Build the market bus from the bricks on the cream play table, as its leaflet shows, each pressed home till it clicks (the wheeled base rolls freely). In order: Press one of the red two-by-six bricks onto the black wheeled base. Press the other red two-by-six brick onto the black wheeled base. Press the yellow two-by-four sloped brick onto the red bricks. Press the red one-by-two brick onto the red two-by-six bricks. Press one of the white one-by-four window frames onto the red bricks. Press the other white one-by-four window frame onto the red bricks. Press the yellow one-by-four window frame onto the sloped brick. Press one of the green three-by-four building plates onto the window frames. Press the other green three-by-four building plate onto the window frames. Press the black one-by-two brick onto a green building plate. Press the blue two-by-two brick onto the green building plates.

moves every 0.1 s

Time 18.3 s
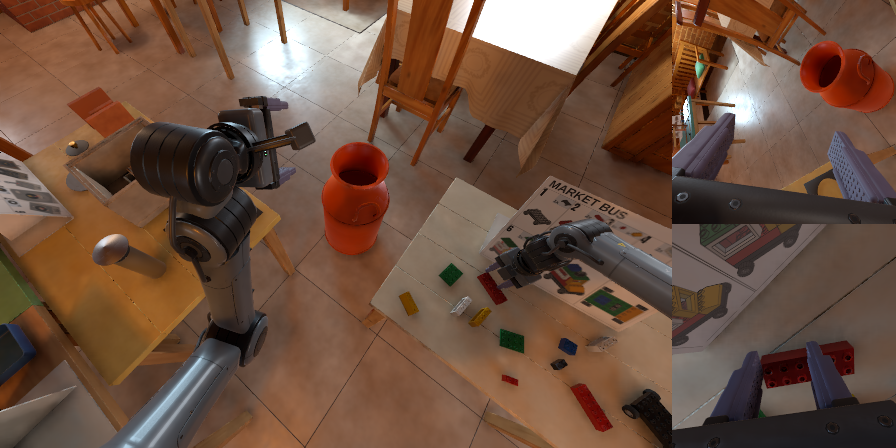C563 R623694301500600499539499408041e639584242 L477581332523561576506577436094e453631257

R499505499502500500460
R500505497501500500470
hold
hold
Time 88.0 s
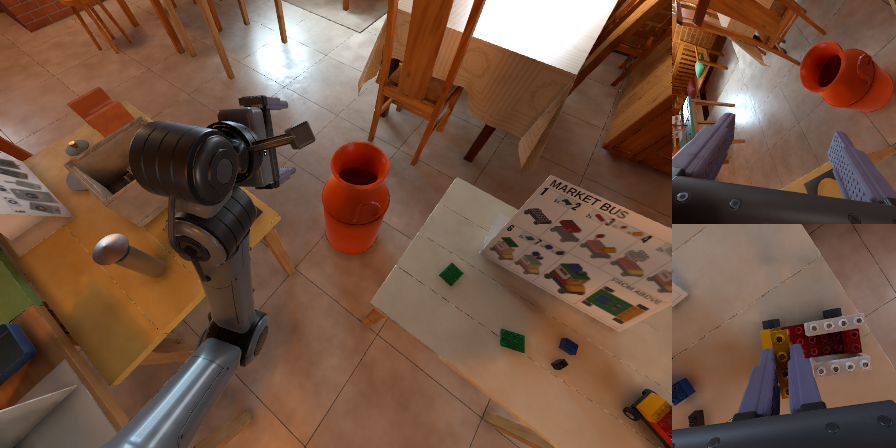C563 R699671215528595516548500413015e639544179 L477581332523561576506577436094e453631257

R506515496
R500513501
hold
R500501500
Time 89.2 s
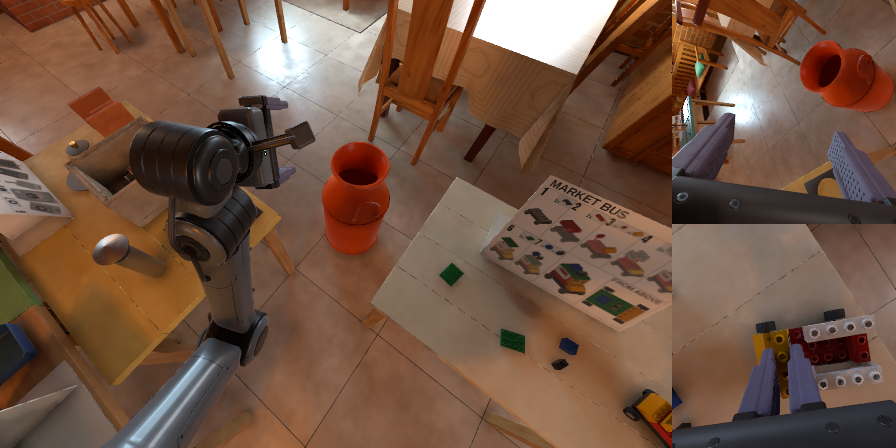C563 R700677215529595516548500413015e642549182 L477581332523561576506577436094e453631257

R499502499
R500502500
R501502501
R499504502
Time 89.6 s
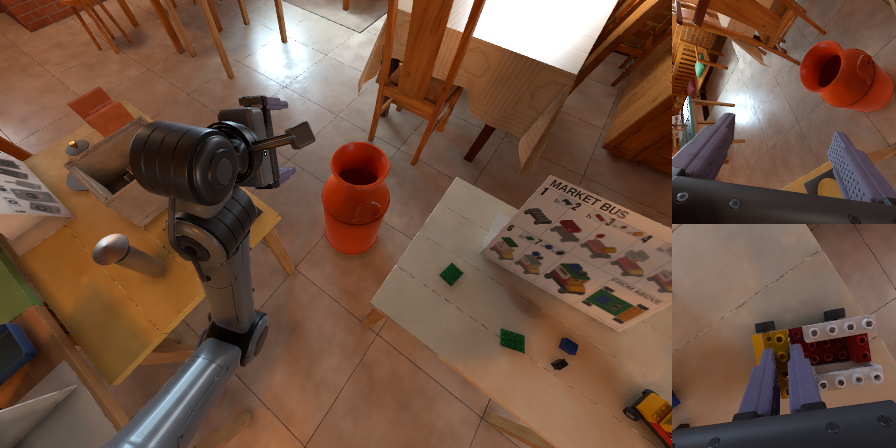C563 R700678215528595516548500413015e642550182 L477581332523561576506577436094e453631257

R497506501
R496508500
R496509501
R496507500
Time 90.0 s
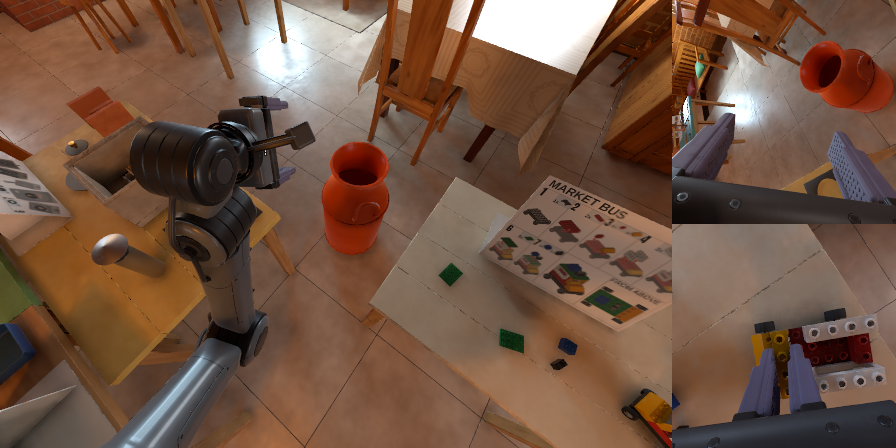C563 R699679215529594516548500413015e642550183 L477581332523561576506577436094e453631257

hold
hold
R498504499500500501511
R500501499
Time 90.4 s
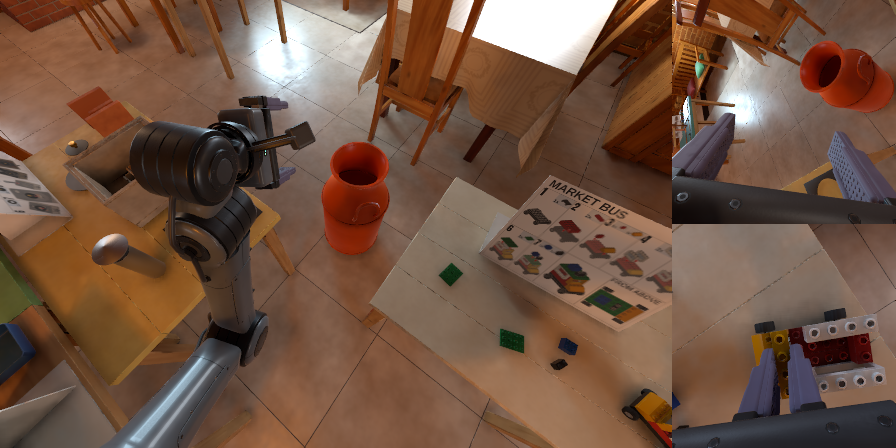C563 R699679215529594516549500413015e642550182 L477581332523561576506577436094e453631257

R500500499
hold
hold
hold
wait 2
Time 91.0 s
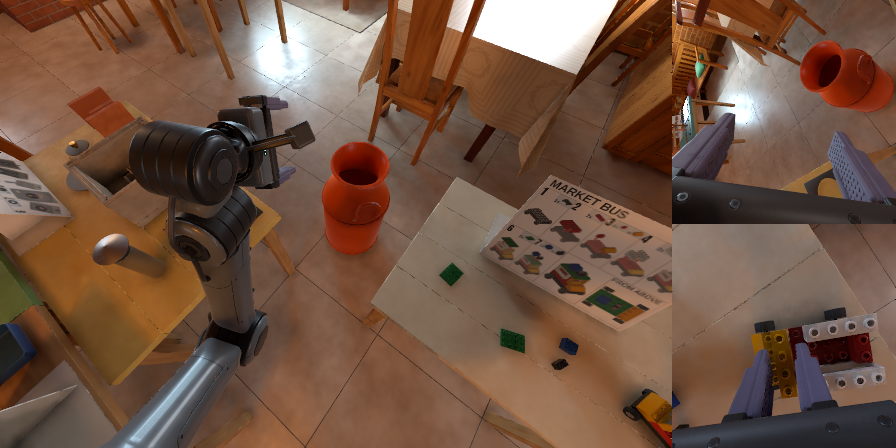C563 R699679215529594516549500413026e642550183 L477580332523561576506577436094e453631257

R501488500e496494492
R498478502500500500538
R485482513500499500500
R471493526500498500500
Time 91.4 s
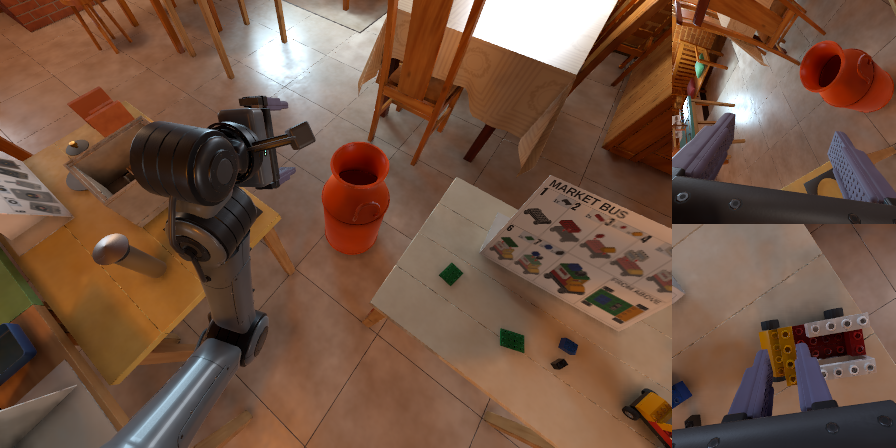C563 R697672217529594516549500413026e640546180 L477581332523561576506577436094e453631257

R463501533500498500500
R461505534500498500500
R460506535500498500500e504506506
R460506535500498500500e505509508
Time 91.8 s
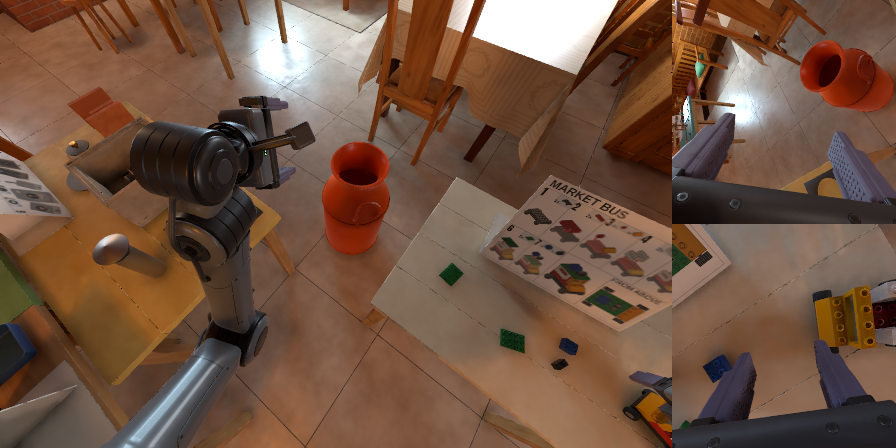C563 R679674232528594517552500414064e640546182 L477581332523561576506577436094e453631257

R461506535500498500500e506509511
R461506534500498501500
R461506534500498501500
R461507534500498500500
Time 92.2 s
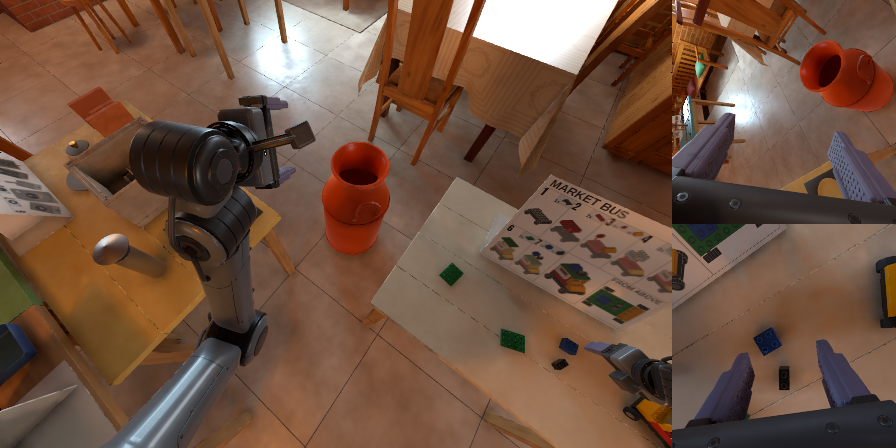C563 R664676246527594518554500416064e644550188 L477580332523561576506577436094e453630257

R460506535500498500500
R460506535500498500500
R461506534500498500500
R461506534500498500500
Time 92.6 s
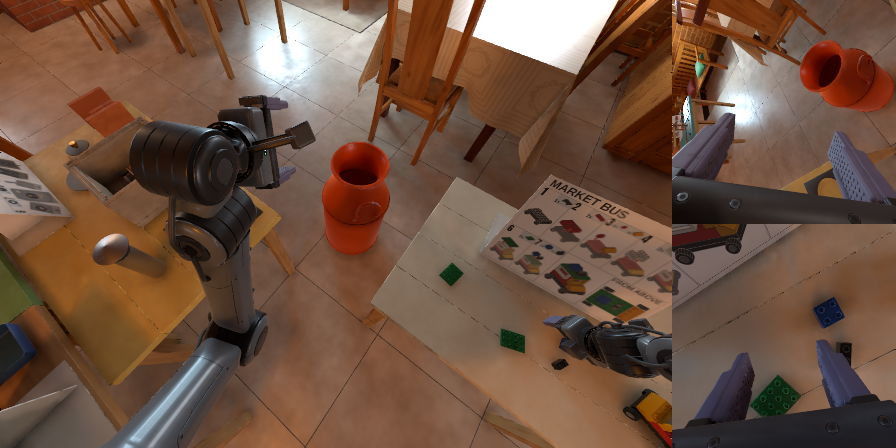C563 R644679263527594519557500418064e647559201 L477581332523561576506577436094e453631257

R461506535500498500500
R461506535500498500500
R461506534500498500500
R460506534500498500500
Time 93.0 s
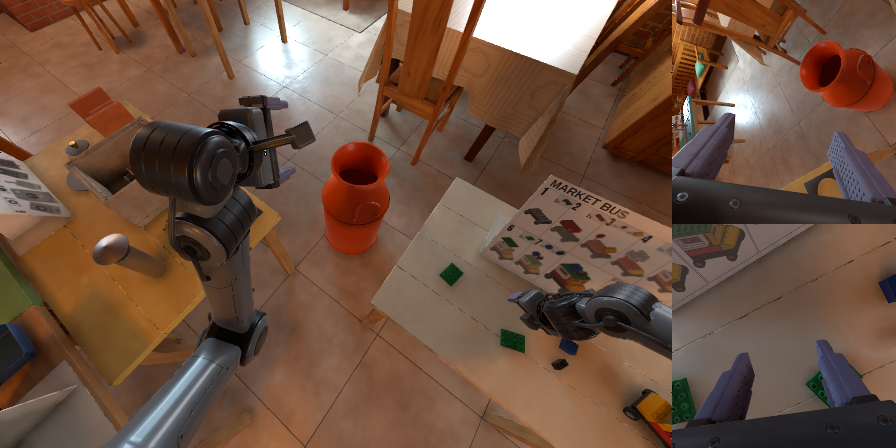C563 R629681276526594520559500419064e647571218 L477581332523561576506577436094e453631257

R460506535500498499500
R461506535500498499500e486524548
R461506534500498500500
R461506534500498500500
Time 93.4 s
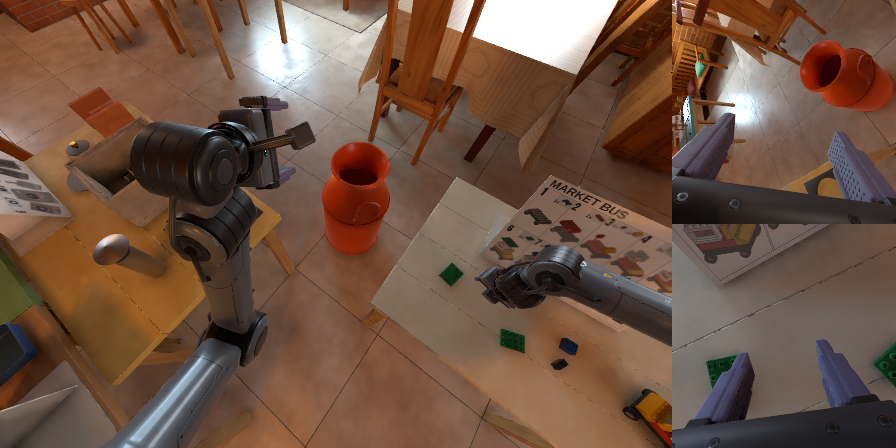C563 R611684292526594521562500421064e641582238 L477581332523561576506577436094e453631257

R462508532500498500500
R466509529500498500500
R478512519
R490514509500499500500
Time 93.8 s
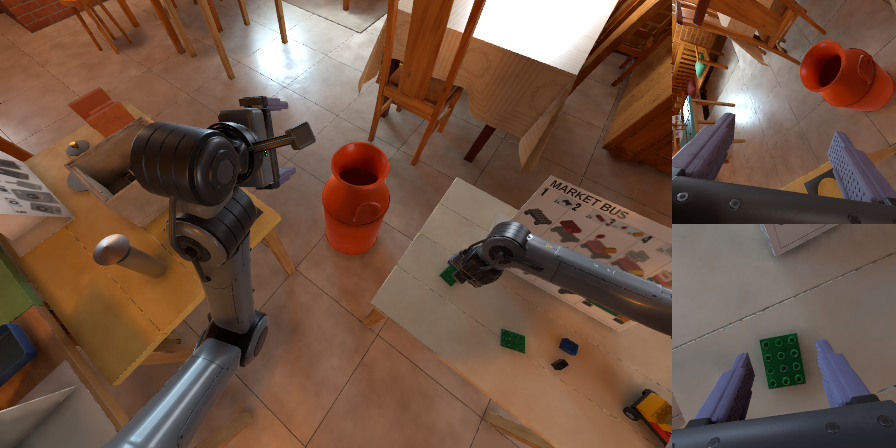C563 R594689306526594521564500423064e631590253 L477581332523561576506577436094e453631257

R498511502
R500505500
hold
hold
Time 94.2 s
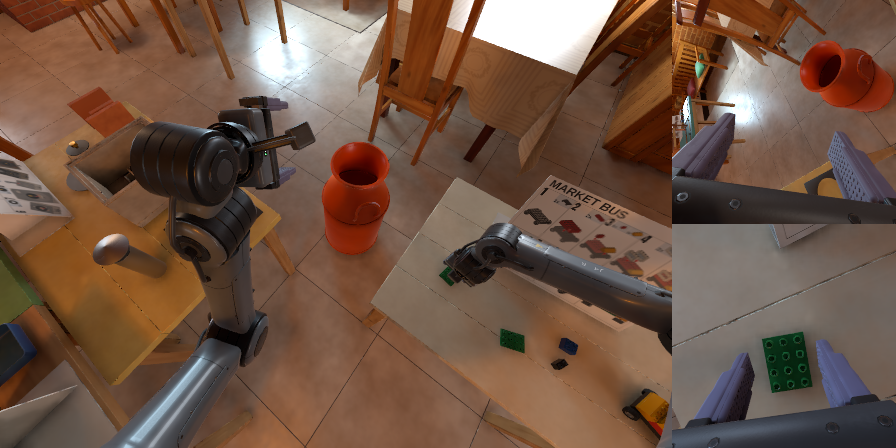C563 R593692306526594522565500424064e630592254 L477581332523561576506577436094e453631257

hold
R500508499
R499515499
R499514499
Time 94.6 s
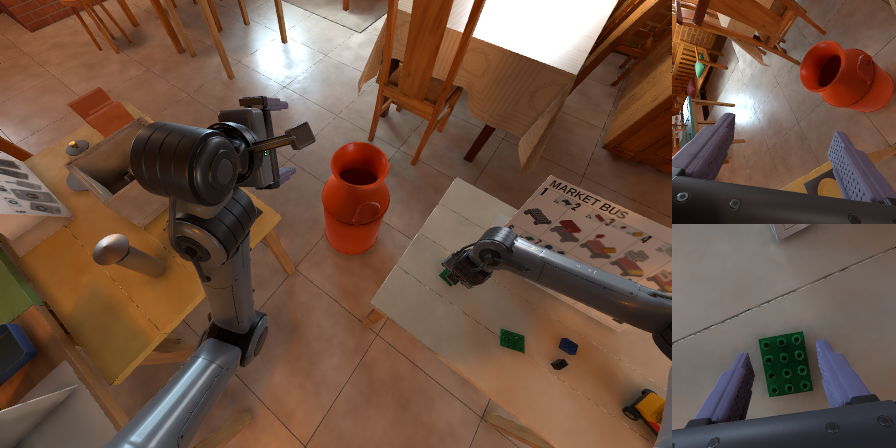C563 R593695306526594521564500424064e630593254 L477581332523561576506577436094e453631257

R500510500
R500506500
R500503500
hold
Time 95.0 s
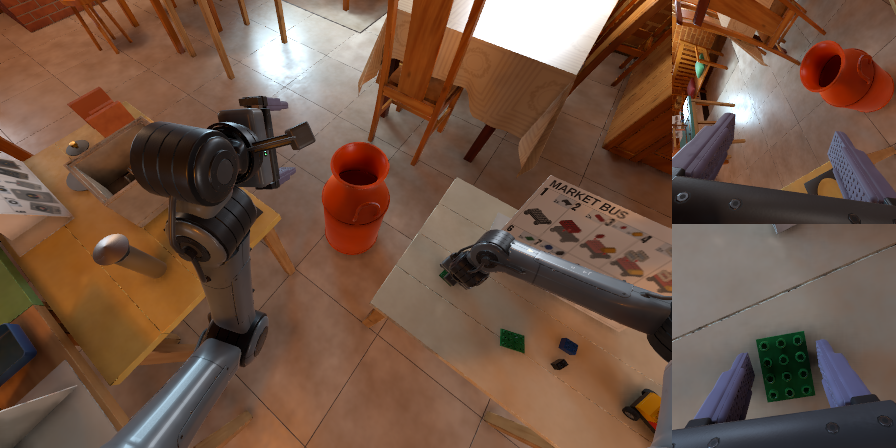C563 R593698306526594522564500424064e629595254 L477581332523561576506577436094e453631257

hold
R500500500500499500460
R500500500500499500460
R500500500500500500460
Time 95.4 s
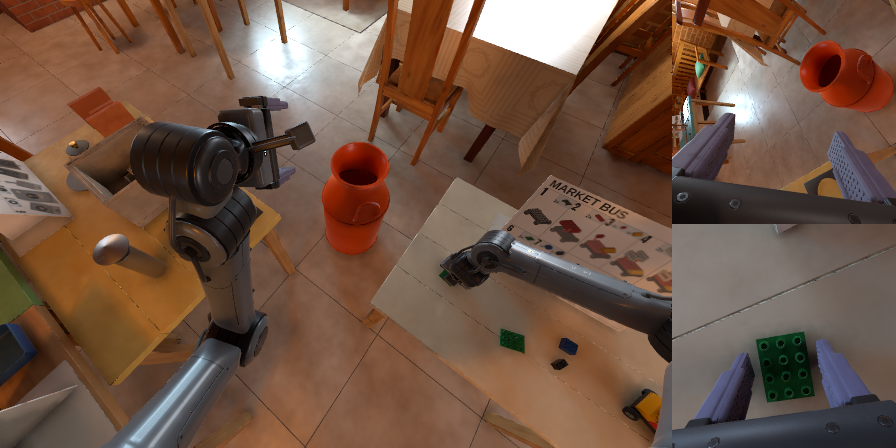C563 R593698306525594522565500424057e629594254 L477581332523561576506577436094e453631257

hold
R500500500500500500460
R500500500500500500490
R500500500500500500490
R500500500500500500490
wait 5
R503491497500501500500
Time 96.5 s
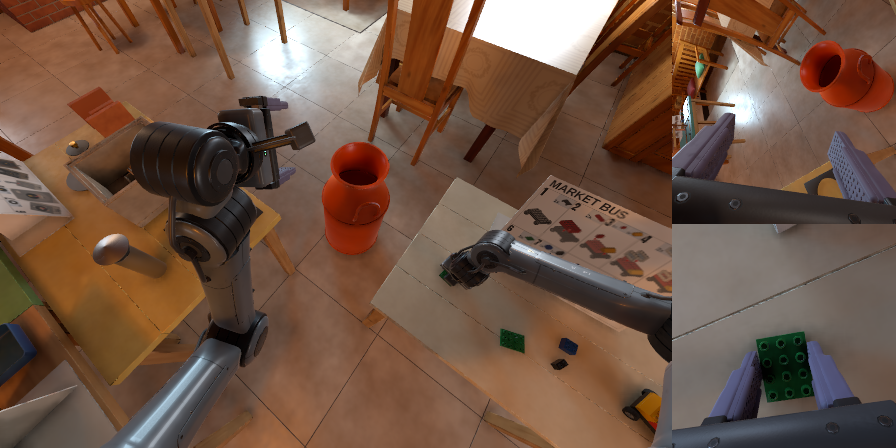C563 R593698306525594522565500424047e629594254 L477581332523561576506577436094e453631257

R509482492
R521483483500501500500
R531487473500502500500
R536490468500502500500
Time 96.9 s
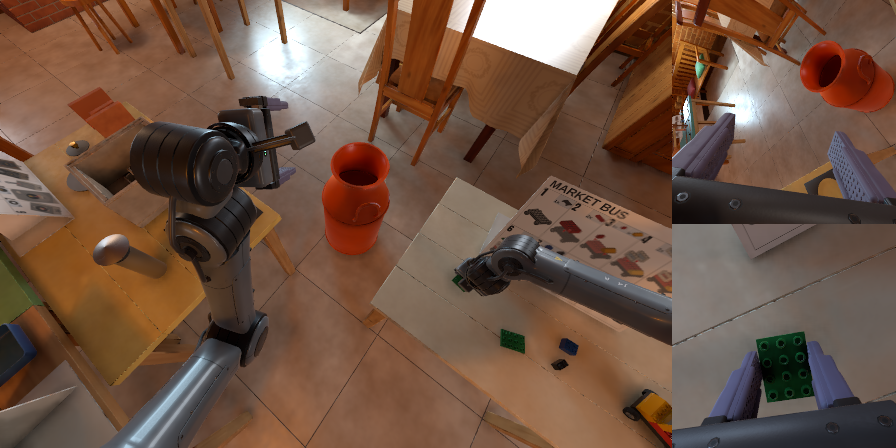C563 R602691299526594521563500423047e636588245 L477581332523561576506577436094e453631257

R537491468500502500500
R537491468
R537490468500502500500
R537490467
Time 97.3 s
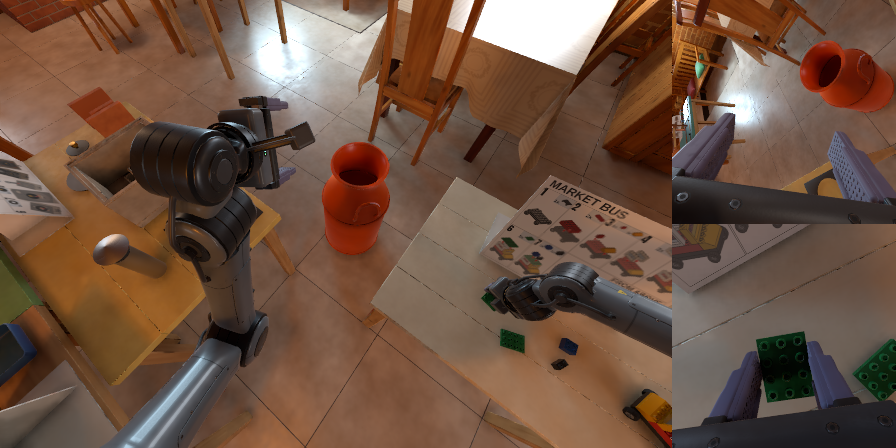C563 R617687286527594521561500421047e645578227 L477581332523561576506577436094e453631257

R537491467500502500500
R537491468
R537490468500502500500e502473460
R537490468e499475460
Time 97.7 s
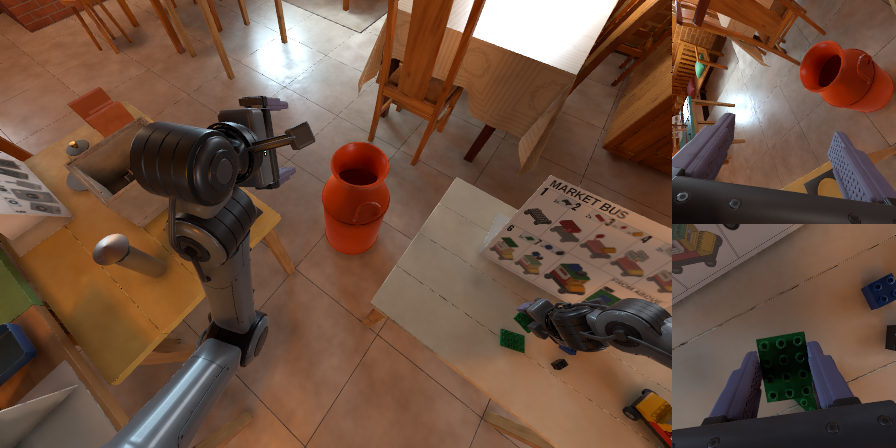C563 R635682270528594520559500419047e648565209 L477581332523561576506577436094e453631257

R537491468500502500500
R537491468500502500500
R537491468500502500500
R537490468500502500500
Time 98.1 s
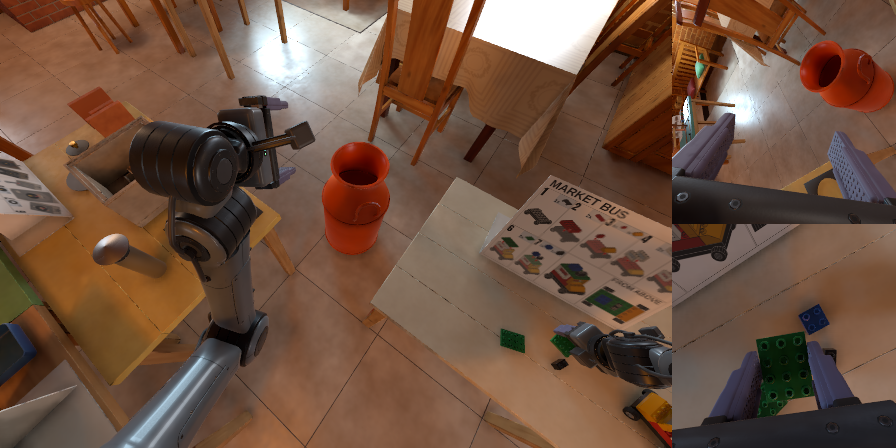C563 R652678255528594519556500417047e646554195 L477581332523561576506577436094e453631257

R537490468500502500500e491482474
R537491467500502500500e491485476
R536491468500502500500
R537490468500502500500
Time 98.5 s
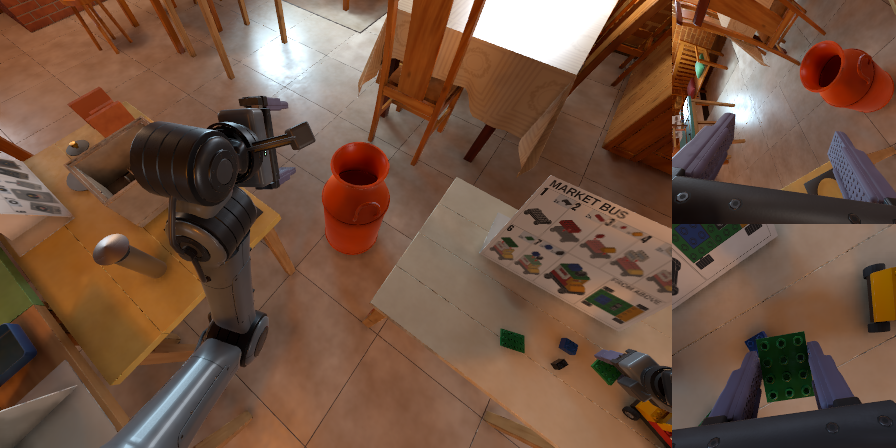C563 R669674241528594518554500416047e642547184 L477581332523561576506577436094e453631257

R537490468500502500500
R538490467500502500500
R537491467500502500500e494495489
R537490468e495497490
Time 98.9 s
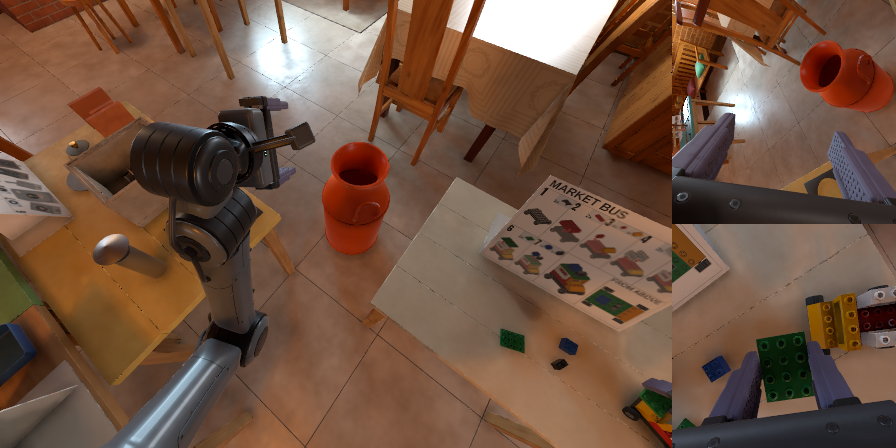C563 R686670226529594517551500414047e639543179 L477581332523561576506577436094e453631257

R536491468500502500500e496497493
R535494469e499501497
R531498473500502499500e501505499
R518507484e504509502
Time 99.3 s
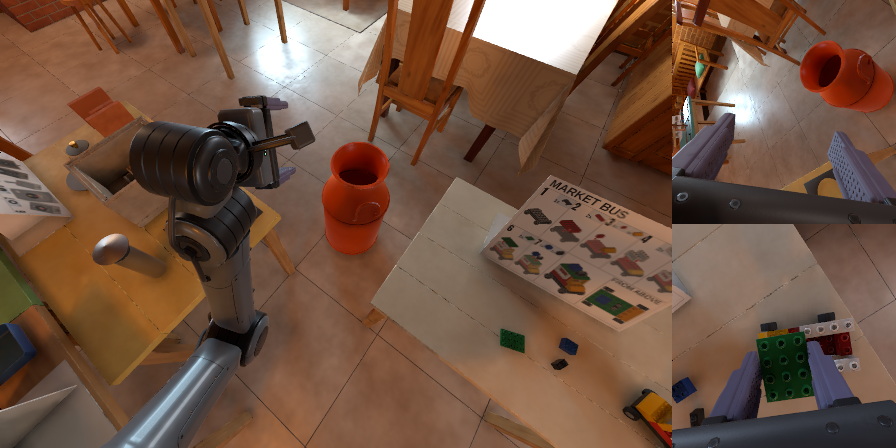C563 R701667213529594517549500413047e638543177 L477581332523561576506577436094e453631257

R505515495e505511504
R500513501
R500505501
R500501500
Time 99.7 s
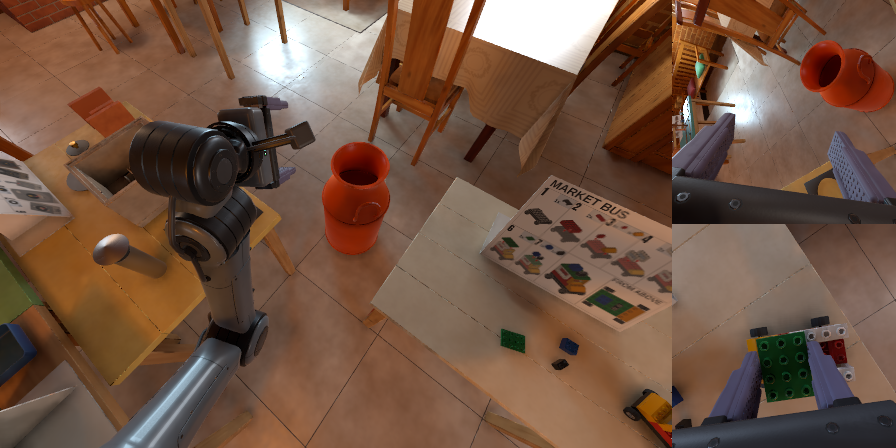C563 R703671212530594517549500413047e640546179 L477581332523561576506577436094e453631257

hold
hold
hold
R500504501
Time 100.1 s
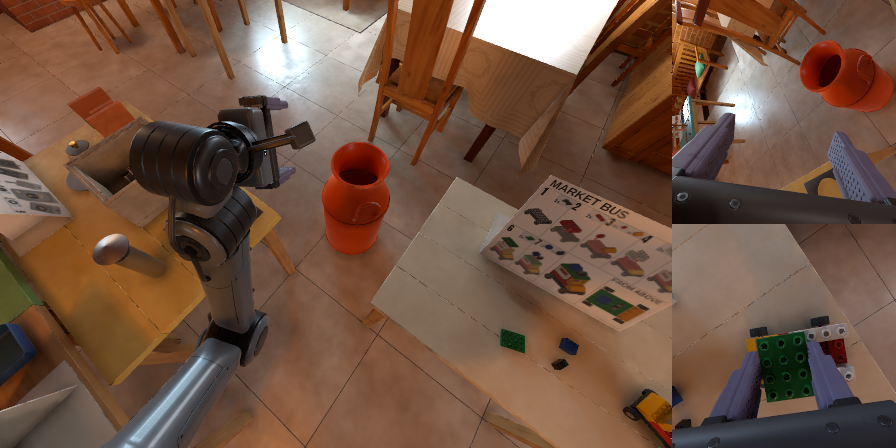C563 R702672212530594517549500413047e640546179 L477581332523561576506577436094e453631257

R500507501
R500506500
R500504499
R501503500
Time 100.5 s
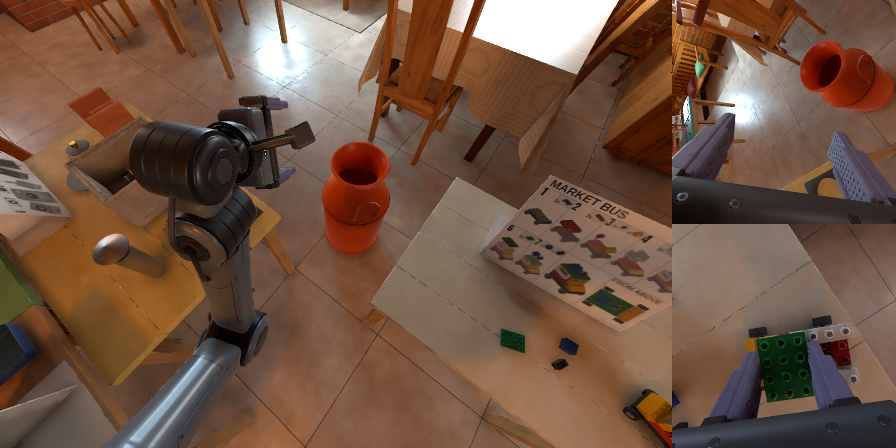C563 R702674212530594517549500413047e640548180 L477581332523561576506577436094e453631257

hold
R500501500
R498502499
R498505500
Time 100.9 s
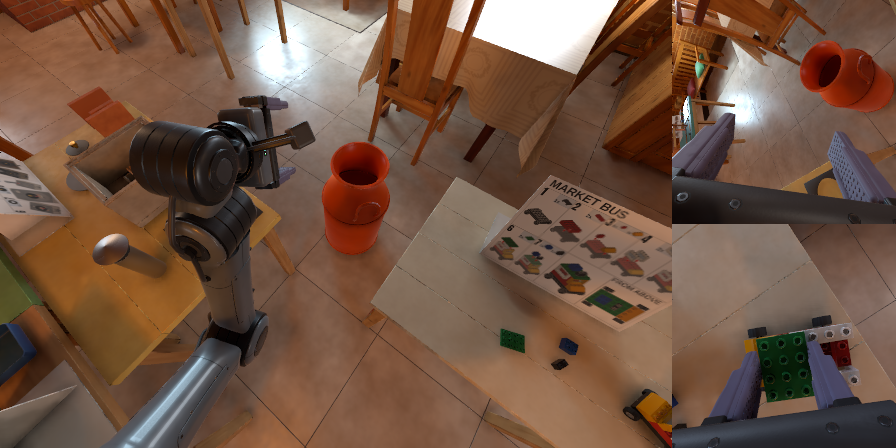C563 R702675212530594517549500413047e640548180 L477581332523561576506577436094e453631257

R497508501
R495510501
R494512501
R494510500
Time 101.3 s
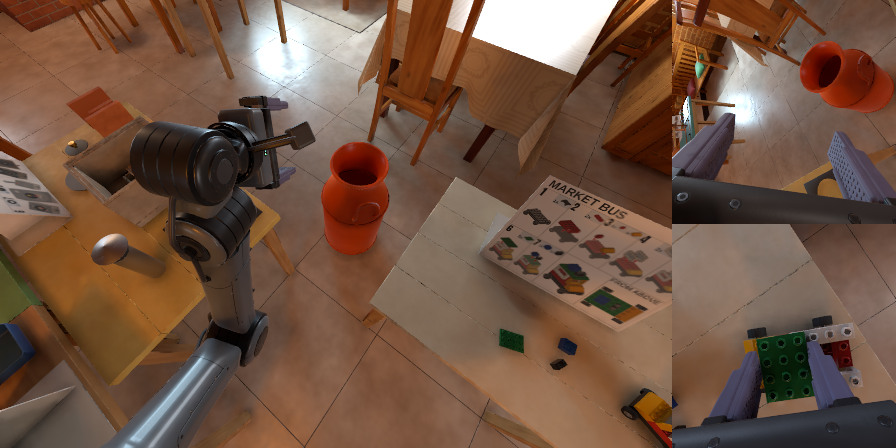C563 R702676212531594517549500413047e640549180 L477581332523561576506577436094e453631257

hold
hold
R497506499
R500502499499500502511
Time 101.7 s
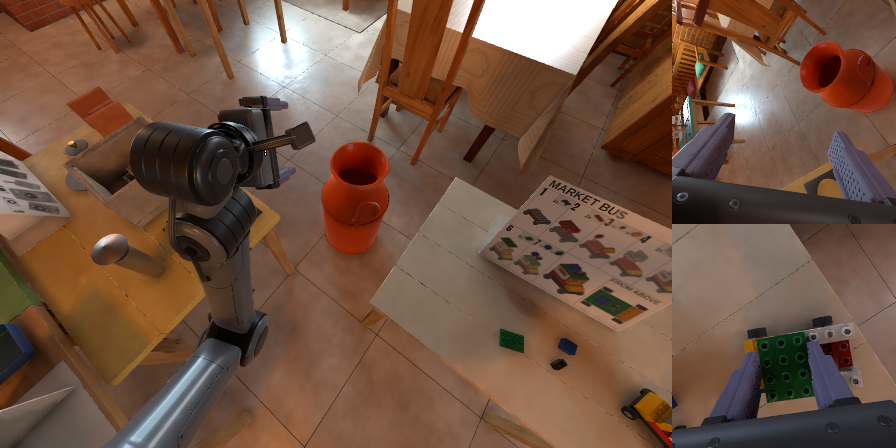C563 R702675212530594517549500413047e641549180 L477581332523561576506577436094e453631257

R500501499
hold
hold
hold
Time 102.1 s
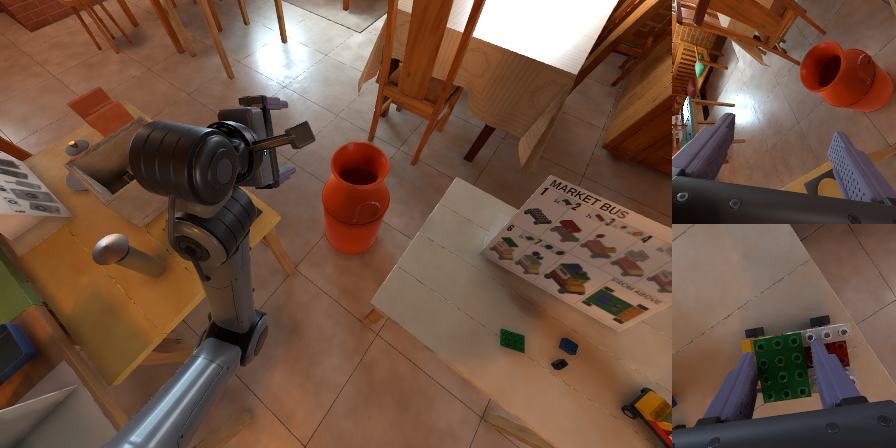C563 R702675212529594517549500413058e641549180 L477580332523561576506577436094e453631257

hold
hold
R500500500
hold
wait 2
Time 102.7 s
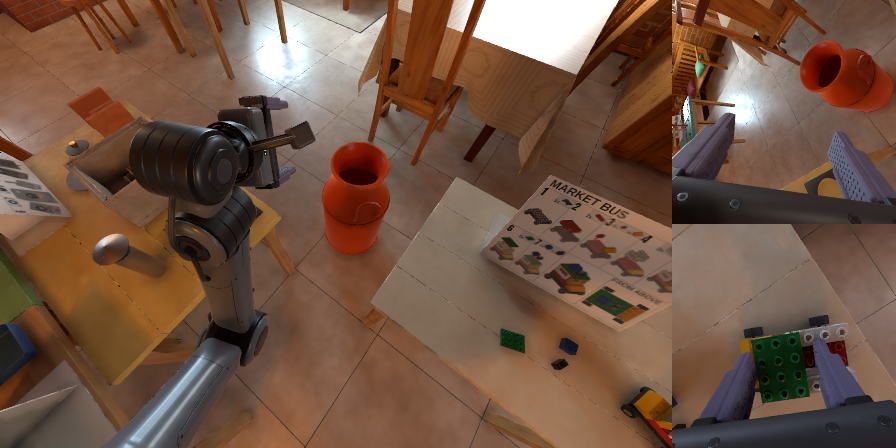C563 R702676212529594516549500413058e641549181 L477581332523561576506577436094e453631257

R500488500500499500500
R498477501500497500522
R487480508500492500500
R473490517500489500500e493487493
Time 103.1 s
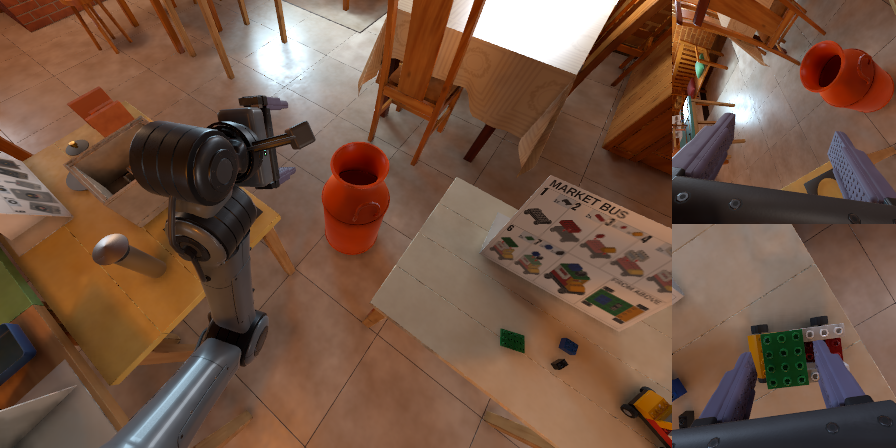C563 R700668214528594518554500416058e638543179 L477581332523561576506577436094e453631257

R463501524500489500500e496493495
R458509527500489500500
R456512528500488500500
R456512528500488501500
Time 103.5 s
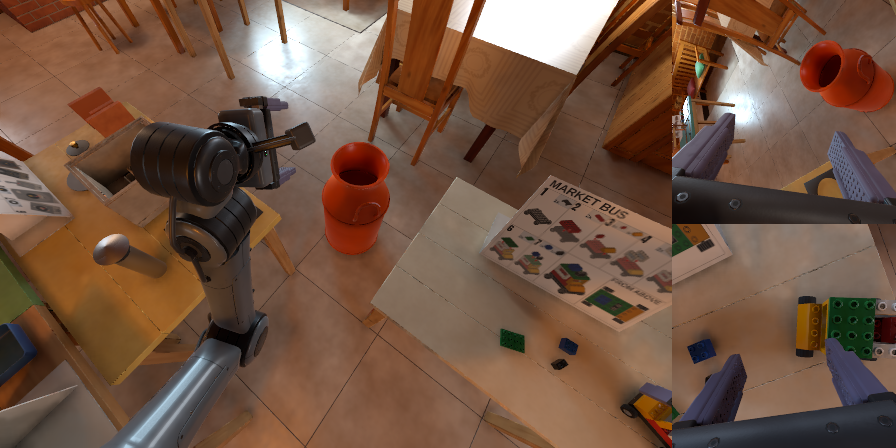C563 R682671225525594523568499427080e638541179 L477581332523561576506577436094e453631257

R456512527500489501500
R456513527500489500500e506510509
R456513528500489500500e506510508
R456513528500489501500e508512514
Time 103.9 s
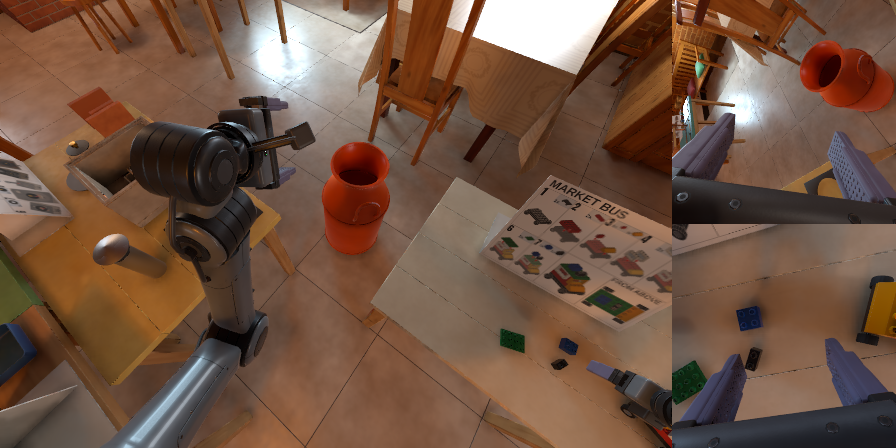C563 R662677237520594526580500440080e641545183 L477581332523561576506577436094e453631257

R456512527500489501500e508513515
R456512527500489500500
R456513527500489500500
R457513527500489500500
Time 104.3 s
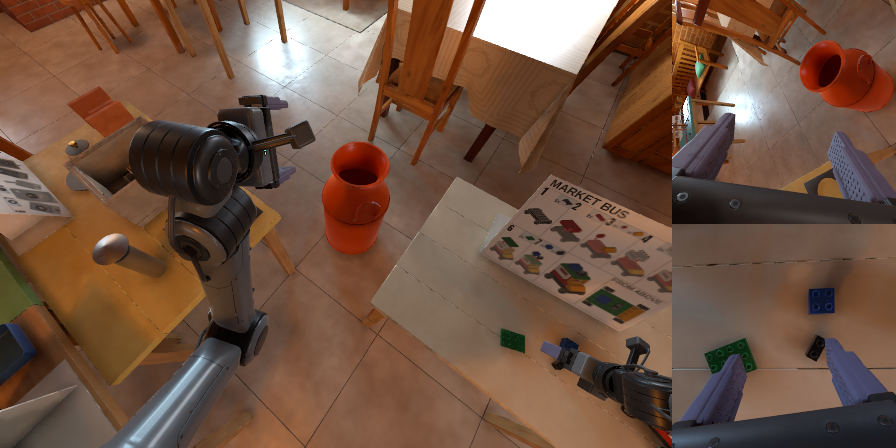C563 R642682249515594529589500454080e644551191 L477580332523561576506577436094e453630257

R460513525500490500500
R465513522500491501500
R478515513500493500500
R491516506500494500500
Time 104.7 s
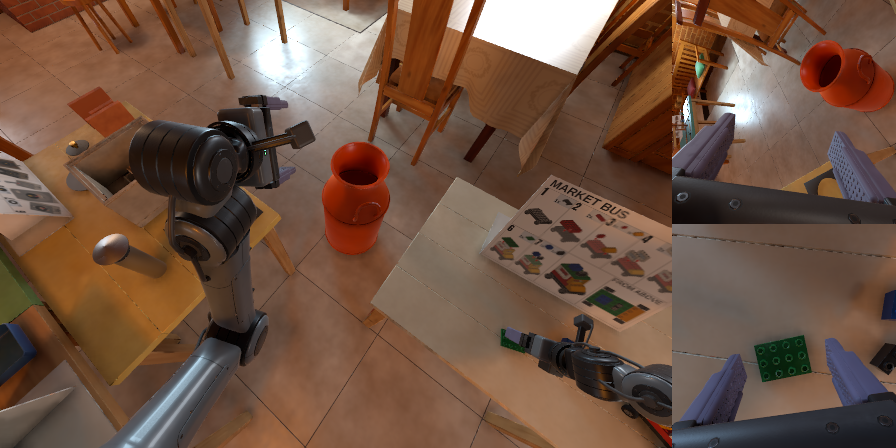C563 R627688258511594531594500467080e647560201 L477580332523561576506577436094e453630257

R497511501
R500504500
R500501500
hold
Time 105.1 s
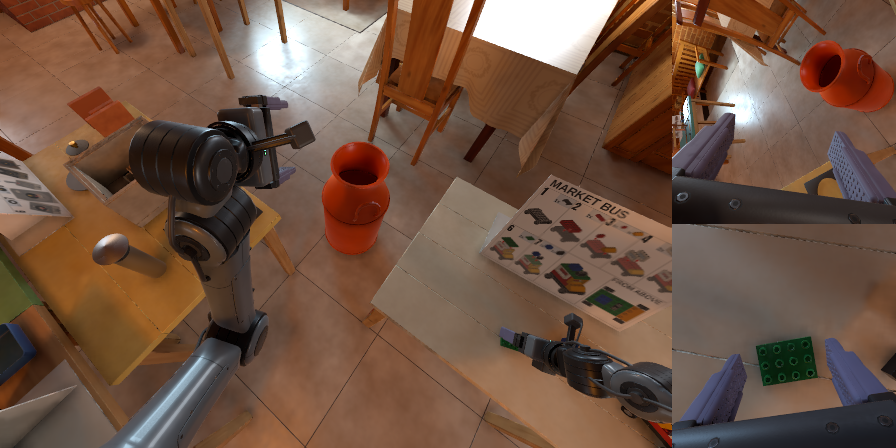C563 R627691259510595531595500470080e647562204 L477580332523561576506577436094e453630257

hold
hold
R500508500
R500515500
R500514500
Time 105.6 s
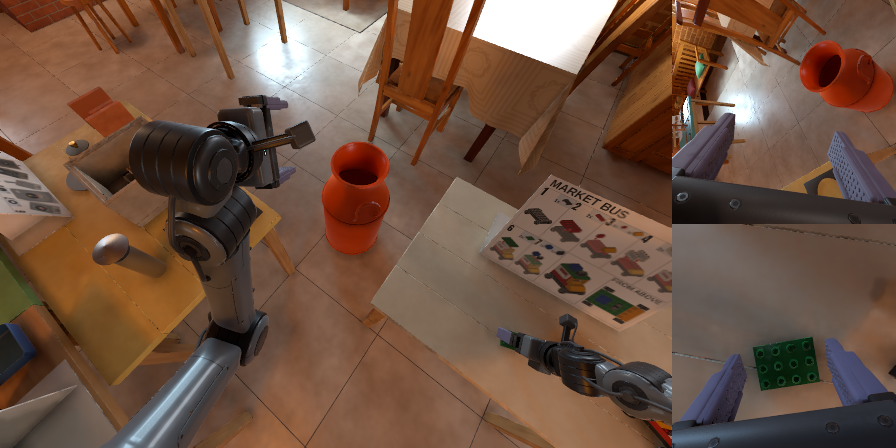C563 R627695259510595531595500470080e648564206 L477580332523561576506577436094e453630257

R500509500
R500506499
R500503500
R500501500
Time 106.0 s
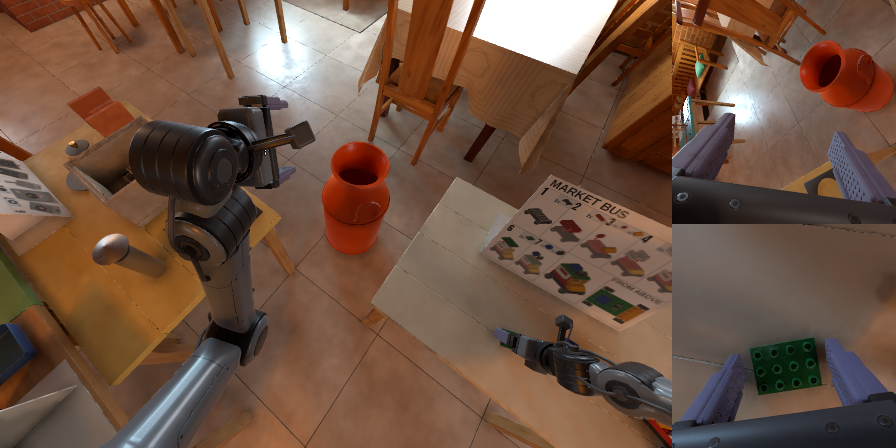C563 R627698259510595531595500470080e648566208 L477580332523561576506577436094e453630257

hold
R500500500500500500460
R500500500500500500460
R500500500500500500460
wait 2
R500500500500500500460
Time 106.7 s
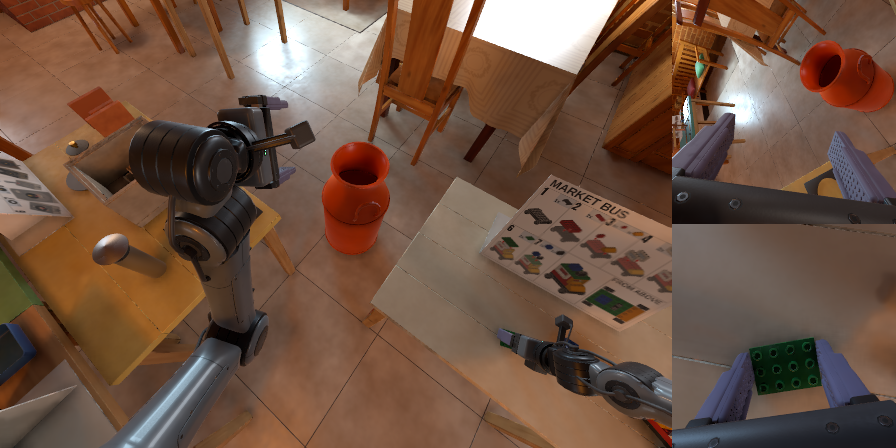C563 R627698259510595531595500470063e648566208 L477580332523561576506577436094e453630257

R500500500500500500490
R500500500500500500490
R500500500500500500490
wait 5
R501493500500503500500
R502487499500507500500
R508487495500512500500
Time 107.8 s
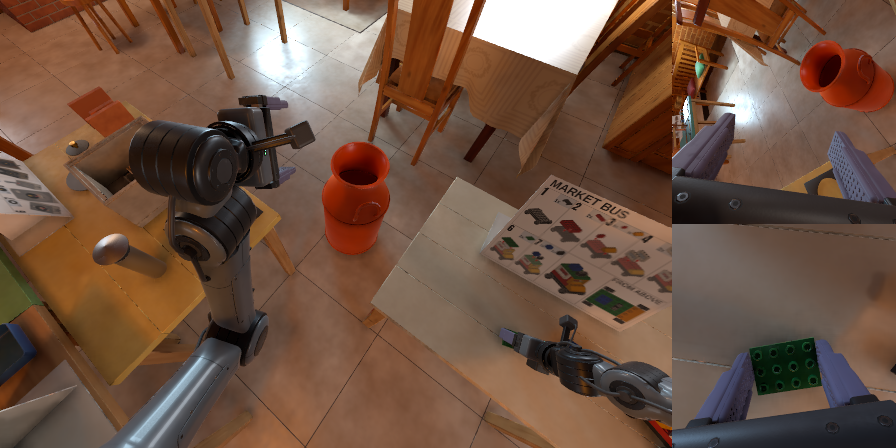C563 R627695258511595531594500465063e648564206 L477580332523561576506577436094e453630257

R515488490500516500500
R522488484500517500500e498487482
R528488481500517500500e497486479
R528489480500518500500e496488482
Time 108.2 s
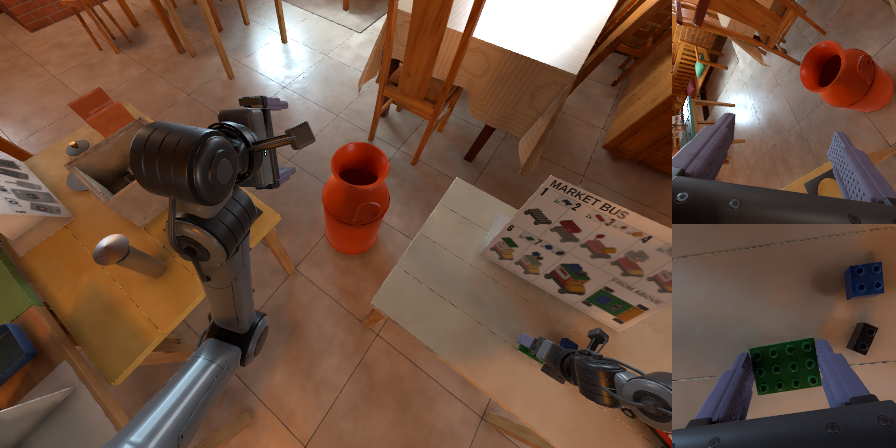C563 R636690252519594527582500442063e647559199 L477581332523561576506577436094e453631257

R526490481499518500500e496490484
R524491482499518500500e497490487
R525491483500518499500e497489489
R525491482500518499500e496491488
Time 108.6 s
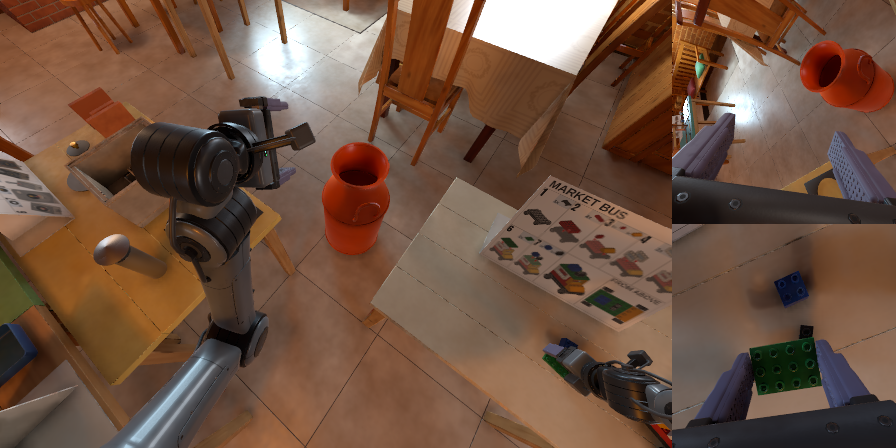C563 R648686244526594520562500422063e645554193 L477581332523561576506577436094e453631257

R525491482500518500500
R525490482500518500500
R525490482500518500500
R524491482500518500500
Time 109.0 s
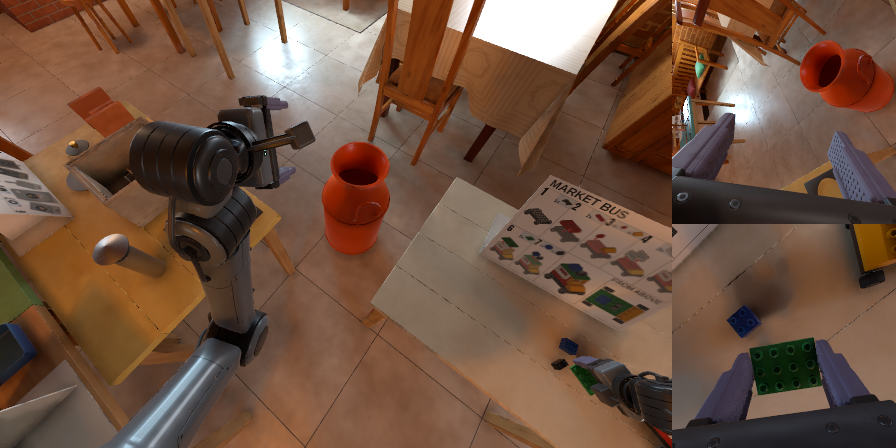C563 R659681236530594513538500407063e643550187 L477581332523561576506577436094e453631257

R524491482499518500500
R524491482499518500500
R524490482500518500500e496497489
R524490482500518500500
